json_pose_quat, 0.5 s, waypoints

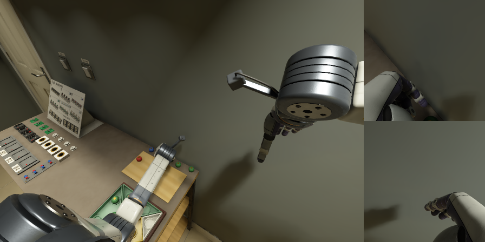R 469 5 467, 0 0 -100, 100 -9 0, 96, tips 15 -12 123, 21 106 124, 4 106 125, -13 107 122, -28 104 102. L 589 399 44, 35 -13 -93, -35 -94 0, 22, tips 15 -21 124, 15 -73 126, 7 -43 74, -10 -40 66, -21 -40 59. Base. Camera 124 44 751, 67 40 -62, 51 -86 0
{"right": {"position": [0.469, 0.005, 0.467], "rotation": [0.001, -0.737, -0.676, 0.001], "gripper": 0.096, "thumb": [0.015, -0.012, 0.123], "index": [0.021, 0.106, 0.124], "middle": [0.004, 0.106, 0.125], "ring": [-0.013, 0.107, 0.122], "little": [-0.028, 0.104, 0.102]}, "left": {"position": [0.589, 0.399, 0.044], "rotation": [0.034, 0.966, -0.175, 0.189], "gripper": 0.022, "thumb": [0.015, -0.021, 0.124], "index": [0.015, -0.073, 0.126], "middle": [0.007, -0.043, 0.074], "ring": [-0.010, -0.040, 0.066], "little": [-0.021, -0.040, 0.059]}, "base": [0.000, 0.000, 0.000]}

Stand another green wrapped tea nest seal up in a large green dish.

{"left": {"position": [0.586, 0.398, 0.026], "rotation": [0.033, 0.966, -0.171, 0.189], "gripper": 0.026, "thumb": [0.015, -0.018, 0.124], "index": [0.015, -0.075, 0.125]}}
